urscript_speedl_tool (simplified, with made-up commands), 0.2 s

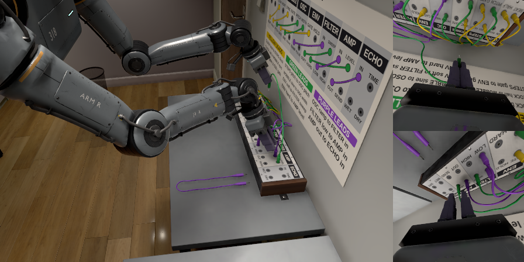R 204 609 668, 45 87 -18, 36 1 93, 16. L 233 522 930, 50 87 4, -12 2 99, 5. Base. Camera 729, -3 63 78, 100 5 0

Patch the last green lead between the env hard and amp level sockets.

right: speedl(in_tool([-0.016, -0.008, -0.093, 0.00, 0.02, -0.16]), a=5)
right: rq_move(211)
left: speedl(in_tool([-0.003, -0.020, 0.001, -0.04, 0.00, -0.07]), a=5)
left: rq_move(255)
set_base([0.000, 0.000, 0.00])
